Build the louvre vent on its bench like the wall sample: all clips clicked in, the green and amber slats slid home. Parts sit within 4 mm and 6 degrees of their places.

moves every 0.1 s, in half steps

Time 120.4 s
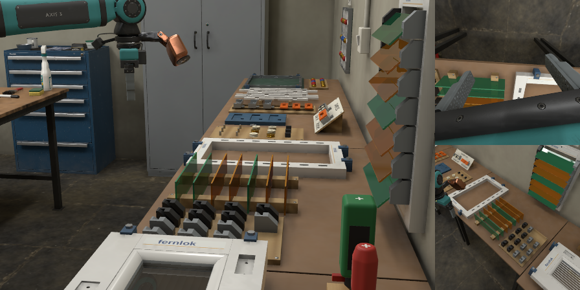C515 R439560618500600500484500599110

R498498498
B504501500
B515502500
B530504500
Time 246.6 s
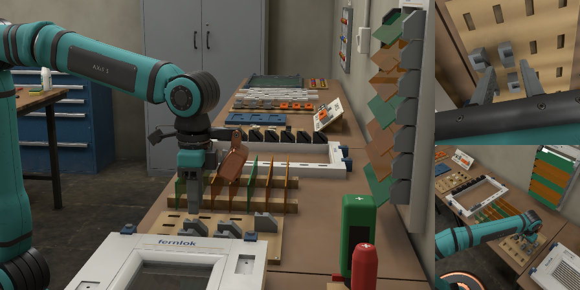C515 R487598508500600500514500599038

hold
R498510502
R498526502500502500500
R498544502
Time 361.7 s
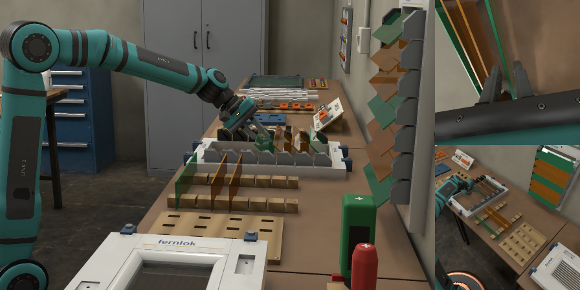C515 R533600653570570489430571510020

R468466501
R456454500
R451450485503500506500
R454458462504500512500
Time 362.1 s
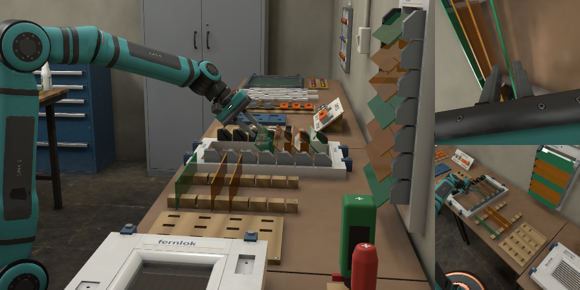C515 R527593653570571490430571510020

R463472427503500522500
R471482401504500528500
R474490380505500534500
R476492374505500536500
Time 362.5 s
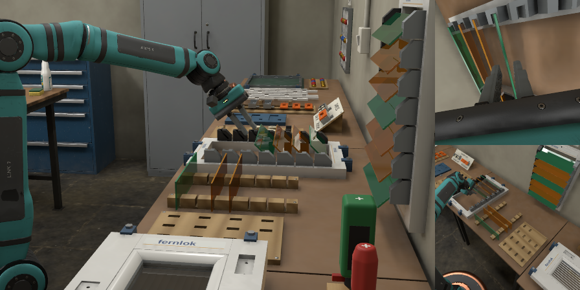C515 R521590638558581492420559512020

R475490370505500538500
R473490370505500538500
R474490370505500538500
R474488370505502536500
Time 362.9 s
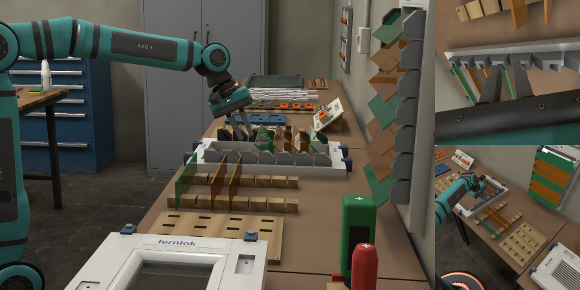C515 R518589618541591495410542513020

R474488370503502536500
R474488370503502538500
R473490370503500538500
R474492376505500536500
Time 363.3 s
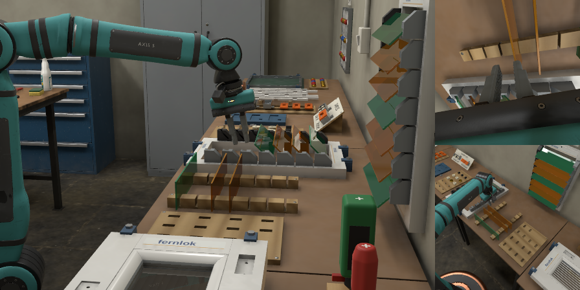C515 R513587593518598498403518514020

R477498392502500532500
R482506416502502526500
R489520445500502518500
R494528471
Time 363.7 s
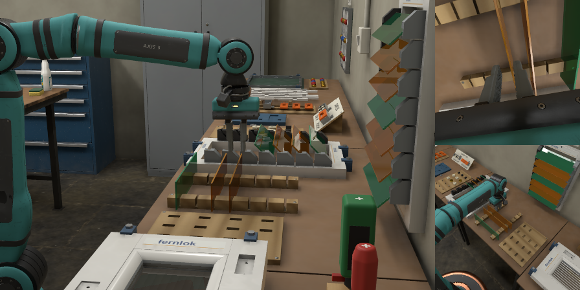C515 R510588577501600501401501514020

R494522489
hold
R498502498
hold
